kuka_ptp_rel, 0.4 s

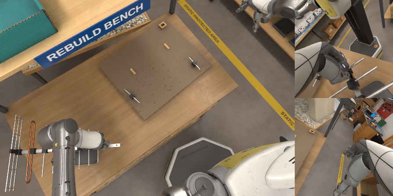R joints 69 74 -39 99 -106 86 -141, 631 -298 276, 0 0 -100, 100 0 0, 104, tips 9 -10 133, 25 112 135, 7 113 135, -11 113 131. L joints 74 109 -79 107 142 -87 -102, 391 512 160, 0 0 -100, 37 93 0, 12, tips 16 -36 134, 25 -65 135, 7 -64 135, -11 -46 60. Torso joints 611. Base. Camera 231 357 1098, 28 -12 -95, -39 -92 0

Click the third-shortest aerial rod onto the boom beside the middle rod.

R: PTP_REL {A1 0.04, A2 -0.05, A3 -0.02, A4 -0.09, A5 0.00, A6 0.02, A7 -0.05}
L: PTP_REL {A1 -0.08, A2 -0.03, A3 0.14, A4 -0.11, A5 0.02, A6 -0.12, A7 0.01}
L: GRIP(0.2)
L: SET_thumb({thumb_x 3.8, thumb_y -0.9, thumb_z -0.2})
